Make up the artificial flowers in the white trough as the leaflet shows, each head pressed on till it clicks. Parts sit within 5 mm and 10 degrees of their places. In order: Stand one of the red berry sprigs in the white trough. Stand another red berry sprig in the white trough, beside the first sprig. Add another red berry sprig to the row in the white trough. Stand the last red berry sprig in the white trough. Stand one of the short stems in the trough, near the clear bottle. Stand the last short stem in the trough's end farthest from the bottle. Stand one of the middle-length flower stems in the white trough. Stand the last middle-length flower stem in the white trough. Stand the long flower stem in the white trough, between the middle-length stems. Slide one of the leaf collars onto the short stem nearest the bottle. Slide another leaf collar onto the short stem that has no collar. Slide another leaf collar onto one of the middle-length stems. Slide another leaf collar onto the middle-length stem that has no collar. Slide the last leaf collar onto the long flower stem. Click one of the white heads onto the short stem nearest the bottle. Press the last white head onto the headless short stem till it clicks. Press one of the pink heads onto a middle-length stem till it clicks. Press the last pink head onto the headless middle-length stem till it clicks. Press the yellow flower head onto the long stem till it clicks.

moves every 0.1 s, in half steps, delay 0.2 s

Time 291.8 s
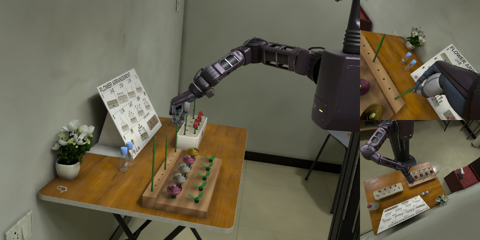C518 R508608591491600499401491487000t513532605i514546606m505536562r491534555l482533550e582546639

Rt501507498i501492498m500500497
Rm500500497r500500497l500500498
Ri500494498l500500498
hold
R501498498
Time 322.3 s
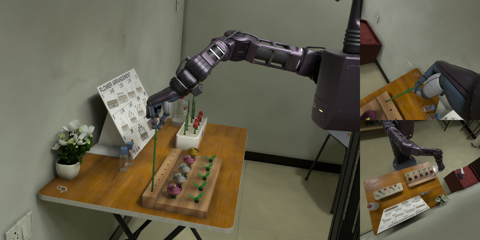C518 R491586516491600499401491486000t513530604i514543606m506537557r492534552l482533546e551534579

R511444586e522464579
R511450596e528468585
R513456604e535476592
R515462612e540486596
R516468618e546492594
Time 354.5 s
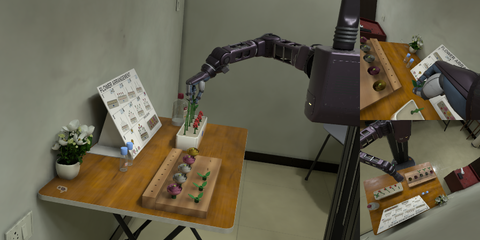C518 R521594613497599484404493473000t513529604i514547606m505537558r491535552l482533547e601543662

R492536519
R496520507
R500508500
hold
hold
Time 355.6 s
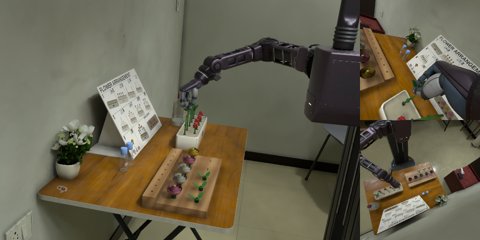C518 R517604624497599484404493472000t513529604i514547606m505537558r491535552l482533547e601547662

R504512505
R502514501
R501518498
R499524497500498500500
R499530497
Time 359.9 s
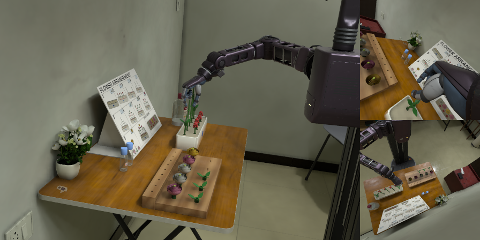C518 R520598615497599484404493472011t513522605i513556605m505537562r491534555l482533550e601545662

R521510380500504500500
R520524389
R518528399500504500500
R516526420500504500500
R512522438500506500500
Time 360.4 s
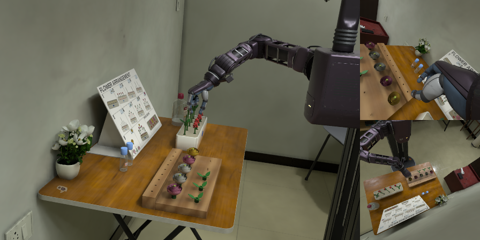C518 R525599588497599485404493474011t513522605i513556605m505537562r491534555l482533550e589543656

R512522446500506500500
R512524438
R514534421500504500500e445526450
R516544406e437538435
R520554396e436550422
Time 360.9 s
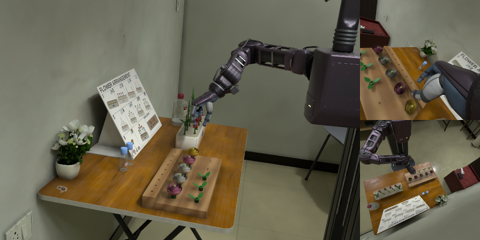C518 R527604573497599485403493478011t513522605i513556605m505537562r491534555l482533550e578549648

R520562396e442560417
R518570407e454564417
R515576419e468566424
R512574441e483560441
R509564461499502502500e493550460
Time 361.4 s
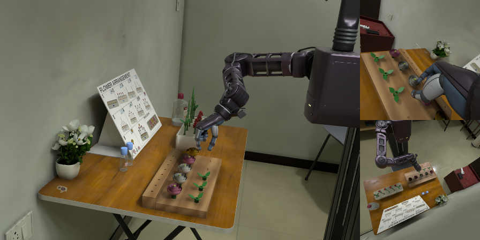C518 R531619550497599485402494479011t513522605i513556605m505537562r491534555l482533550e563560629

R505542482
R503522492
R501508498
hold
hold
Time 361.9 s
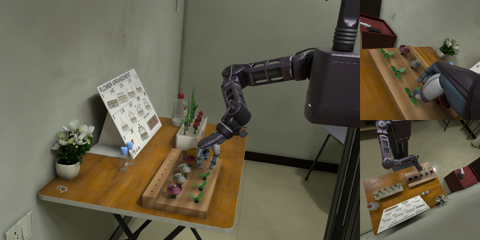C518 R533630543496599485402493480011t513522605i513556605m505537562r491534555l482533550e561571620

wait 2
R501508498
R503520499503498499500
R503534499
R503540499500498500500
R501536498
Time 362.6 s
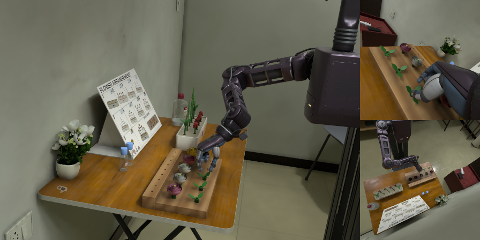C518 R533633543496599486402493480011t513522605i513556605m505537562r491534555l482533550e562572620

R501524498
R501510498
hold
hold
hold
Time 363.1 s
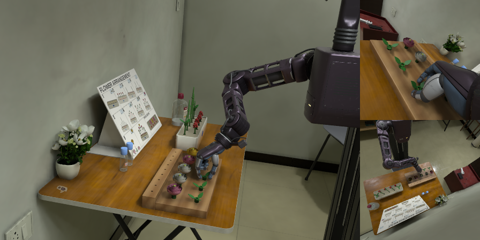C518 R533639543496599485402493479011t513522605i513556605m505537562r491534555l482533550e563576619

Rt500505500i500496500
R501500498
Rt500505500i500495500
Rt500505500i500495500
Rt500504500i500495500
Rt500505500i500495500
Rt500503500
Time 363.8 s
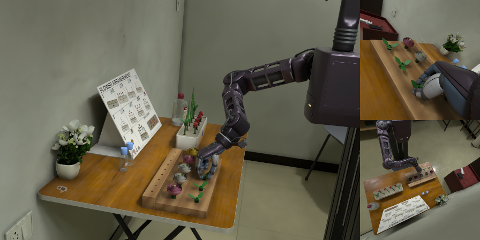C518 R533639543496599485402493479004t513528605i513552605m505537562r491534555l482533550e563577619

Rt500504499i501496499m500500499r500500499
Ri501496498m500500498r500500498l500500499
Rt500506498i501494498m500500497l500500498
Rr500500498
hold
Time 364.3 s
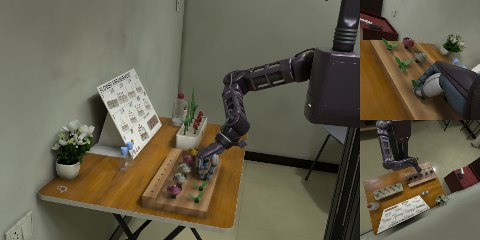C518 R533639543496599485402493479000t513530605i513549606m505537562r491534555l482533549e563577619

hold
R501494498
R501484498
R503464502e493474507
R506446509e493460514
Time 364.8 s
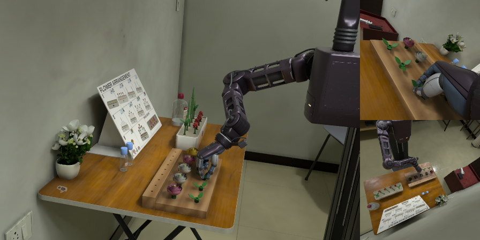C518 R533639543496599485402493479000t512531605i513549606m505537560r491534553l482533548e563576620

R510426521t501505499m500500499r500501499l501501499e496446531
R514412538500498500500
R513408556
R511410571501498498500
R506416585501498498500e546422583
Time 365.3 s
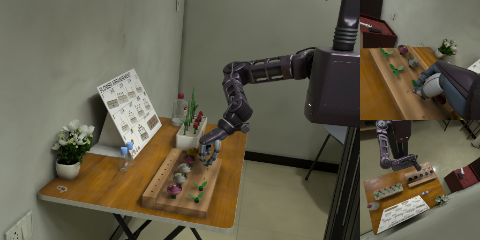C518 R535625547496599485403493479000t513530605i513548606m505537559r491534552l482534547e563567625

R500424591501496498500
R496430598500496500500
R492434600500496500500
R491438602500496500500
R490440603500494500500
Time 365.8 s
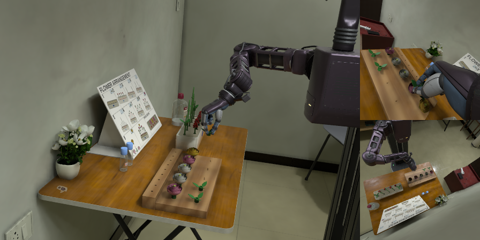C518 R535606568497599485403493476000t513530605i513548606m505537559r492534552l482534547e575550645

R490442603
R490442603500496500500e590470542
R489442605
R489442605
R487446604
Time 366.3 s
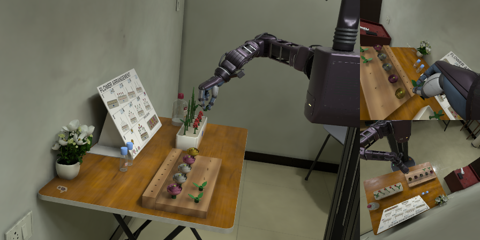C518 R533592593497599485404493473000t513530605i513548606m505537559r492534552l482534547e597542660

R488446607
R488448607501498498500
R489452608
R488458609
R486466613
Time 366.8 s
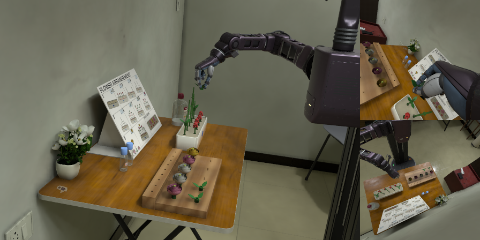C518 R530578619497599484404493472000t513530605i513548606m505537559r492534552l482534547e612540664

R486478613e504498501
R486492613e498494499
R489514605
R491538594
R492566574
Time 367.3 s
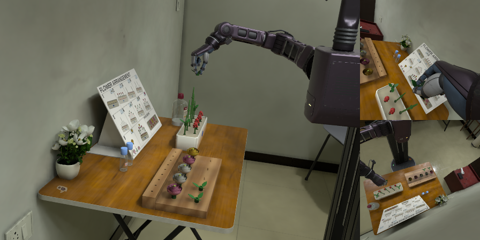C518 R527571646498599484404493472000t513530605i513548606m505537559r492534552l482534547e615540665

R494580556502500501500
R496578531
R499566516
R499542504
R500522500
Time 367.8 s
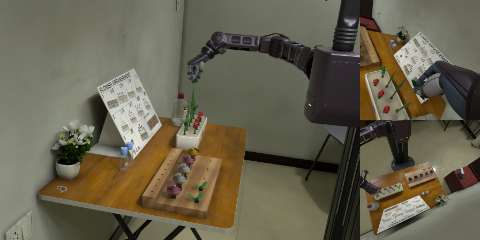C518 R525586663498599484404493471000t513530605i513548606m505537559r492534552l482534547e612544665

R501508498t502506498m500500499
hold
hold
hold
R504500501
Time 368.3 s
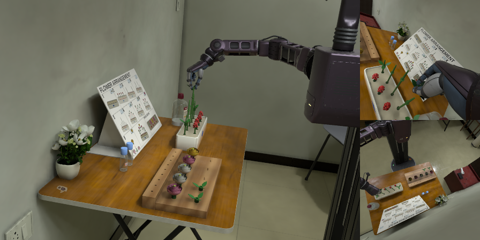C518 R524592664498599485404493472000t514531605i513548606m505537558r492534552l482534547e612546665

R507504507
R510508511
R510510511
R509510508
R507512504
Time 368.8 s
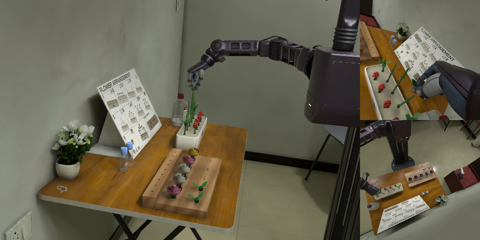C518 R525593666498599485404493472000t514531605i513548606m505537558r492534552l482534547e612546665

R503516502
R501520498
R499524497t500505499
R499530497
R501534498
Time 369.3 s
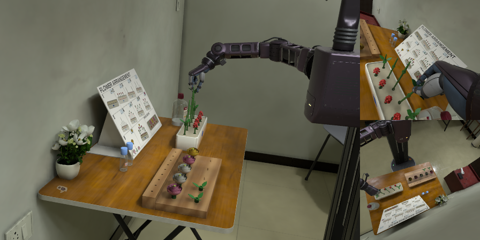C518 R527597667498599485404493472000t514531605i513548606m505537558r492534552l482534547e613547665

R501534498
R501530498
R499524497
R499518497
R501514498
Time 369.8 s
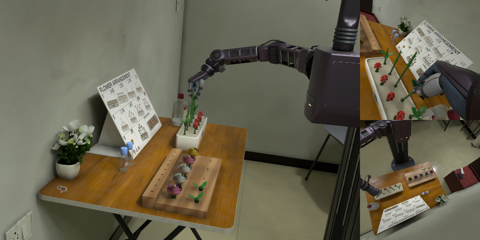C518 R527605667498599484404493472000t513530605i513548606m505537558r492534552l482534547e612550665

R501508498
hold
hold
hold
hold
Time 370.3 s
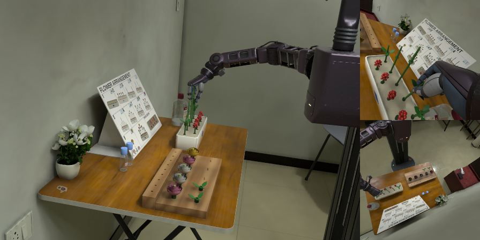C518 R526608667498599484404493472000t514530605i513548606m505537558r492534552l482534547e611551665

Rt499503499i500498499
Rt501500500i500499500
Rt500498500i500502500
Rt500496500i499504500
Rt499492499i499507499m500500501r500500501l500500501
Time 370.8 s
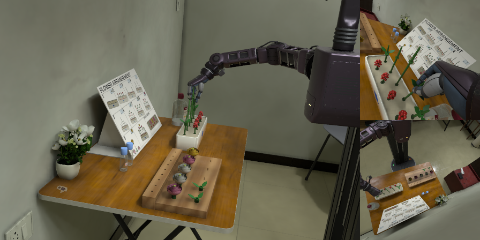C518 R526608667498599484404493472000t513530605i513549606m505537558r492534552l482534547e611551665

Ri499507499m500500502r500500502
Rt499496500i500504500
Ri500501500m500500502r500500502l500500501
Rt500503500m500500503r500499502l500499502
Rt500501500i500499500r500500501
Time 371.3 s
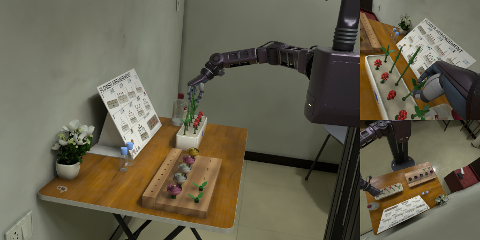C518 R526608667498599485404493472011t513522604i513556605m505537559r492534553l482534548e611551665

Rr500500501
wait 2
R501492498t500499500i500501500
R501482498
R502460497e505482503
R501436496
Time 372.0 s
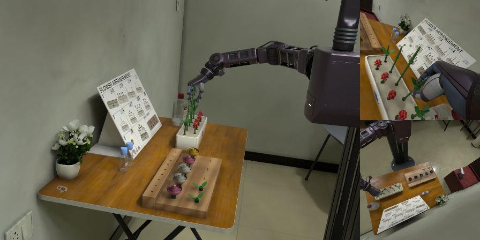C518 R526608667498599485404493472010t513523605i513556605m505537562r492534555l482533550e611551665

R499410490
R500396481
R501394465
R502404446
R502426420
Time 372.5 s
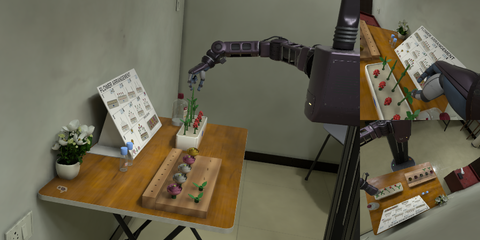C518 R526592666497599485404493472011t513523605i513556605m505537562r492534555l482533550e613545665

R501450400
R502476387500500500500
R502494380e497492498
R502510377e488492497
R502520380e477492495
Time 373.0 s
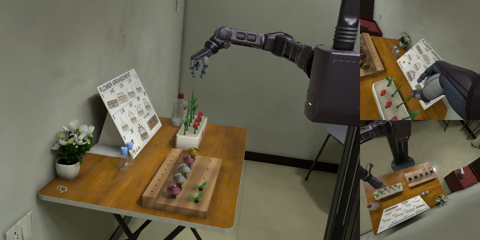C518 R527576647497599485404493472011t513523605i513556605m505537562r492534555l482533550e615542665

R502528380498502499500e471490493
R501532381
R501534381
R503536382500502500500
R503534392500504500500
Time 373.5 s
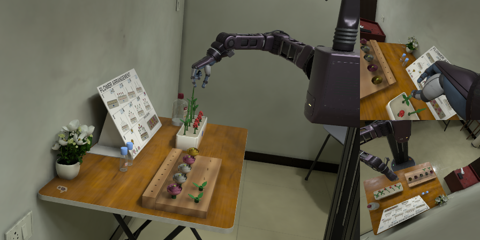C518 R527581619497599485404494473011t513523605i513556605m505537562r492534555l482533550e609540664

R502532401499504502500
R501530410499506502500
R503532416500506500500
R502534408500506500500e428506460
R503540400
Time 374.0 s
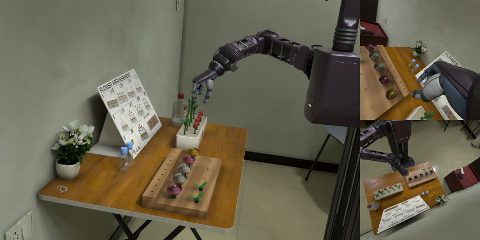C518 R528589594497599485403493475011t513523605i513556605m505537562r492534555l482533550e594539658

R502544391
R502546387
R502546387
R504548388499502502500
R504552388e429540401
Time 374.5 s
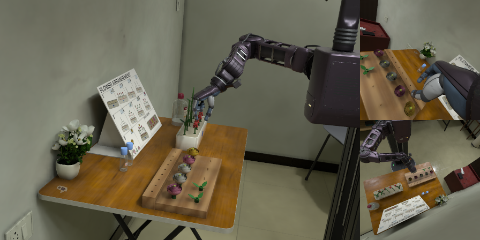C518 R528599570497599486403493478011t513523605i513556605m505537562r492534555l482533550e575544645

R504554388
R503556392500500500500
R504562395
R503568404e473556406
R503574416e484558411
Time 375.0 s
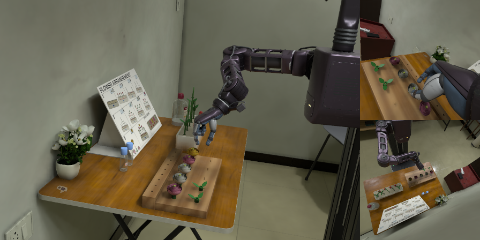C518 R529612543496599485403493479011t513523605i513556605m505537562r492534555l482533550e559555622

R504570436e494552432
R503560459e501544455
R501538479
R500520493
R501508498
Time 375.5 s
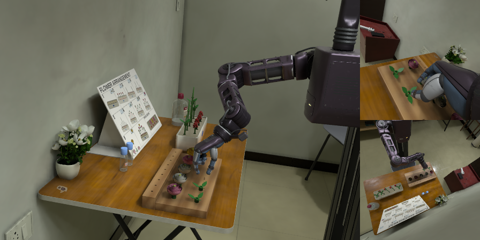C518 R529628525497599485402493479011t513523605i513556605m505537562r492534555l482533550e555567603

hold
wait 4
R500500500
hold
R502500501
hold
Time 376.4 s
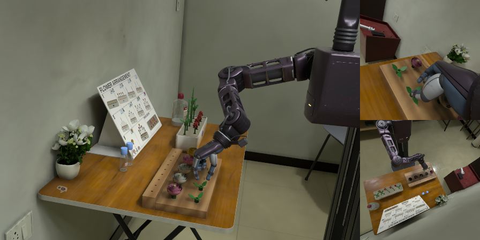C518 R529631524496599485403493479011t513523605i513556605m505537562r492534555l482533550e555569602

hold
hold
R500508500
R498520499500502500500
R498532499
R500538500
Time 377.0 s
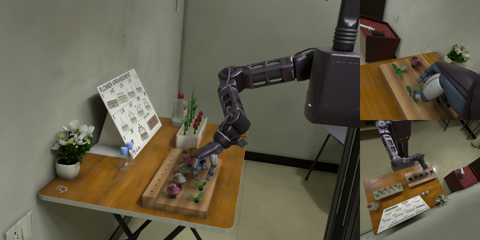C518 R529632525496599485403493479011t513523605i513556605m505537562r492534555l482533550e555570602

R502534501
R500522500
R501510498
hold
hold
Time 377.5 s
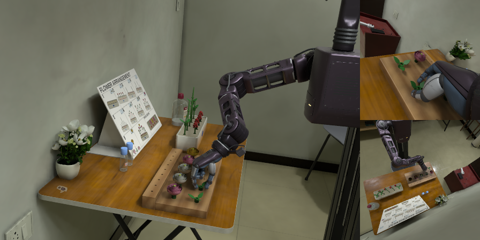C518 R529639525496599485402493480011t513523605i513556605m505537562r492534555l482533550e557575601

R501500498
hold
Rt500506500i500496500
hold
Rt500506500i500496500
Rt500506500i500495500
Rt500505500
Rt500505500i501495500
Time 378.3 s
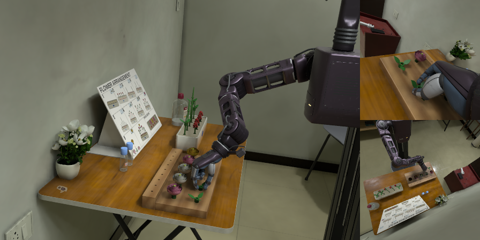C518 R529639525496599485402493480004t513528605i513553605m505537562r492534555l482533550e557575601

Rt500500499
Rt500505498i501496499m500500499r500500499
Rm500500498r500500498l500500499
Rt500507498i500496498m500500497l500500498
Ri500496499r500500498
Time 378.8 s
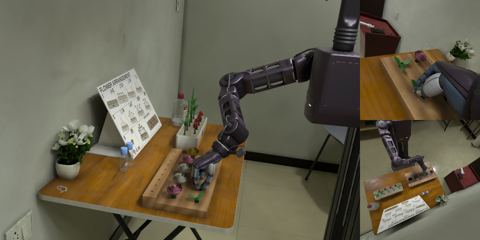C518 R529639525496599485402493480001t513530605i514549606m505537562r492534555l482533550e557575601

Rt500506499m500500498r500500498l501500498
hold
hold
hold
R501494498
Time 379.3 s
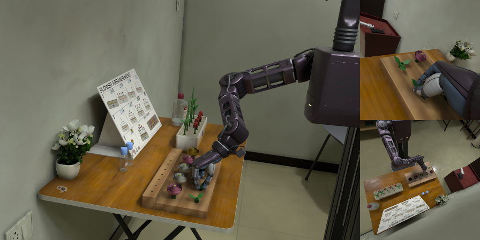C518 R529639525496599485402493480000t513531605i513549606m506537559r492534552l482533547e557575601

R503486499
R503466502e493474507
R506446509e489458517
R511422524
R513412542500498500500
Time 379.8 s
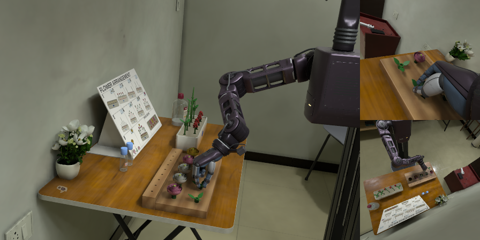C518 R529636525496599485402493480000t513532605i513550606m506537559r492534552l482533547e557574602

R510406561
R507410576500498500500e513428583
R503420588500498500500
R497428596500496500500
R491434602
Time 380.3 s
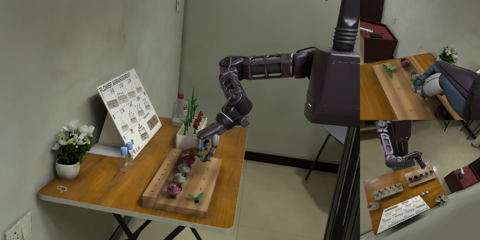C518 R531617536496599485403493479000t513532605i513550606m506537559r492534552l482533547e557560615

R489438605
R488442607501498498500
R489446605e574446584
R487446608
R487448608500498500500
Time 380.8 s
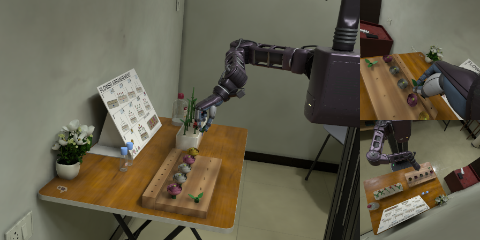C518 R529601561496599484403493477000t513532605i513550606m506537559r492534552l482533547e569547638

R488450609500496500500
R488450607
R486452610
R487456611503498499500
R486464613
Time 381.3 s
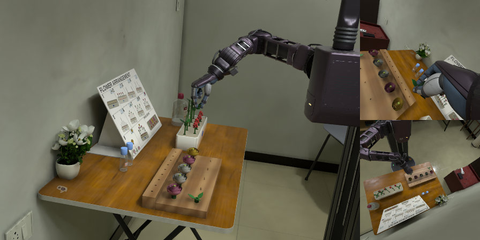C518 R526589587497599484404493475000t513532605i513550606m506537559r492534552l482533547e589538655

R488472614500498500500
R487484616500498500500e550506518
R488500614e539508513
R486522606502496501500t502505498i501495498
R487542597
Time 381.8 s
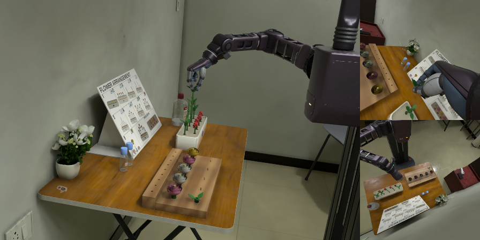C518 R522581615497599484404493473000t513532605i513550606m506537559r492534552l482533547e604539662

R492554571
R495552547
R497536522
R499520509
hold
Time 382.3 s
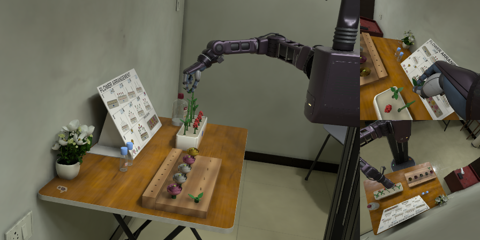C518 R519590636497599484404493472000t514532605i513549605m506537559r492534552l482533547e608543664

hold
hold
Rt500505499
hold
hold
R501498496
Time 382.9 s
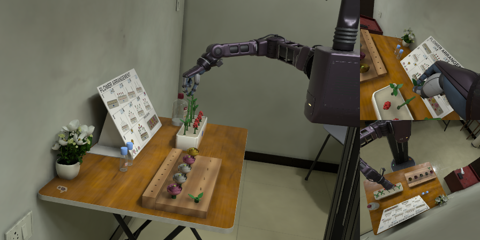C518 R519593637497599485404493472000t514531605i513549605m506537559r492534552l482533547e607544664

hold
hold
hold
R503502502
R507504507
R510508511
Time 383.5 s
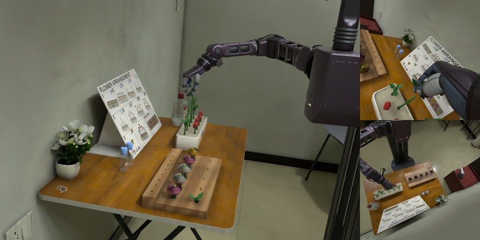C518 R519593637497599485404493472000t514531605i513549605m506537559r492534552l482533547e607544664

R508510513
R506512509
R504512505
R502514501
R501518498
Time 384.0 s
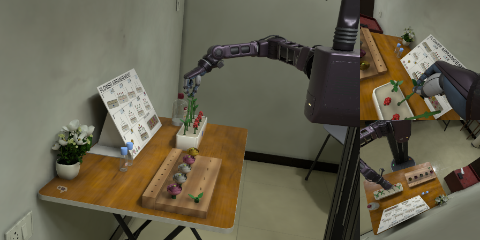C518 R521595639497599485404493472000t514531605i513549605m506537559r492534552l482533547e609545664

R501524498
R501530498
R501534498
R501534498
R501530498
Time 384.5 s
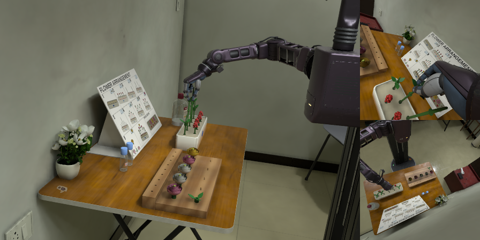C518 R521600640497599485404493472000t514531605i513549605m506537559r492534552l482533547e609546664

R501526498
R501520498
R501516498
hold
hold
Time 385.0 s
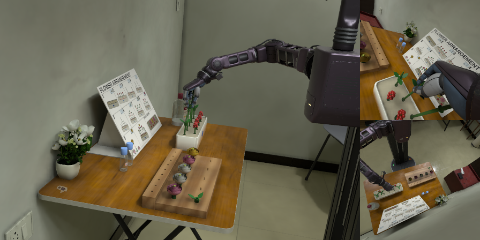C518 R521607640497599484404493472000t514531605i513549605m506537559r492534552l482533547e608548664

hold
hold
Rt499504499i500496499
Rt500501500i500499500
Rt500499500i500501500
Rt500497500i500503500
